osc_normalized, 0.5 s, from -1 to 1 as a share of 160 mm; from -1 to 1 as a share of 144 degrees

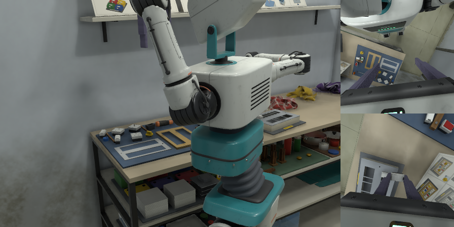R 213 -668 107, 1 0 -100, 98 -22 1, 46. L 303 37 518, 0 0 -100, 0 100 0, 128. Base. Camera -398 989 634, 54 -78 -31, -83 -56 -4

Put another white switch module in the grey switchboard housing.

[-0.310, -0.169, -0.082, 0.001, -0.001, -0.049, 0.44, 0.000, 0.000, 0.000, 0.000, 0.000, 0.000, -1.00, 0.000, 0.000, 0.000]
